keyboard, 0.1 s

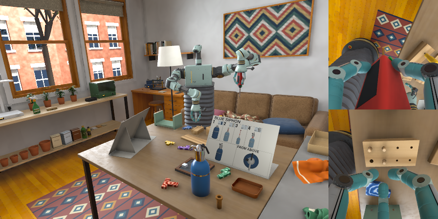R 246 600 1809, 0 100 1, -93 0 -36, 19, tips 0 -17 147, 15 9 147, -15 9 147. L 630 287 1799, 1 100 0, 10 0 -99, 38, tips 0 24 144, 18 -21 144, -30 -3 144. Base. Camera 705, -2 26 97, 100 7 0

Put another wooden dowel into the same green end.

R> s1 L> x15
